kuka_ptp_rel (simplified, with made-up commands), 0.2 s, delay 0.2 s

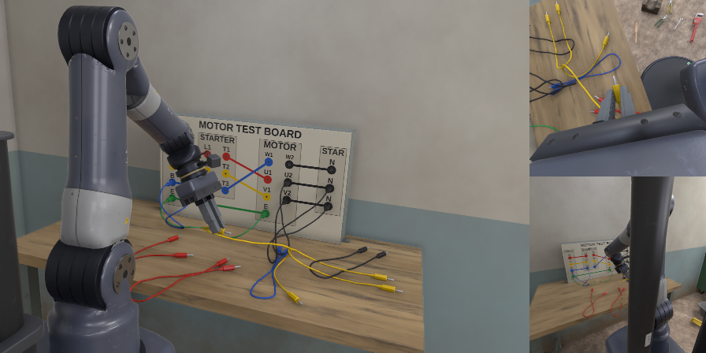R joints -6 12 107 -32 69 114, 378 -77 144, -3 -50 -86, -100 6 0, 12. Torso joints 392. Base. Camera -459 -458 503, 92 30 -25, 32 -94 5

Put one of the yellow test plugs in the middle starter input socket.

PTP_REL {A1 -2.64, A2 0.49, A3 -2.69, A4 -0.50, A5 -0.86, A6 -5.80}
GRIP(0.2)
